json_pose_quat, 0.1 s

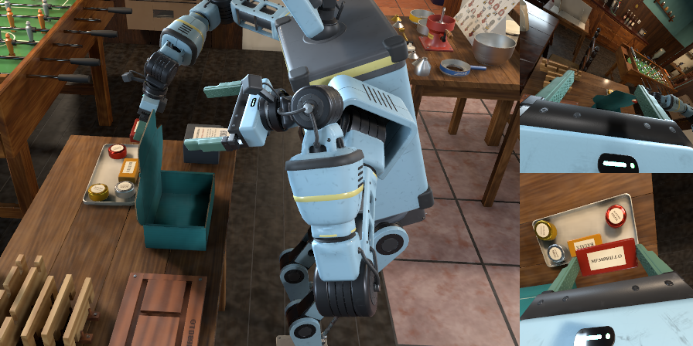R 549 -248 135, 36 -3 -93, -7 -100 0, 100. L 354 354 517, 87 -38 -31, -27 -90 35, 110. Base. Camera 338 1187 1002, -9 -81 -59, -100 7 4
{"right": {"position": [0.549, -0.248, 0.135], "rotation": [0.008, 0.983, -0.035, 0.182], "gripper": 0.100}, "left": {"position": [0.354, 0.354, 0.517], "rotation": [0.223, 0.810, -0.015, 0.543], "gripper": 0.110}, "base": [0.000, 0.000, 0.000]}

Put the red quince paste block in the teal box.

{"right": {"position": [0.496, -0.252, 0.146], "rotation": [0.008, 0.983, -0.037, 0.180], "gripper": 0.095}, "left": {"position": [0.353, 0.354, 0.518]}}
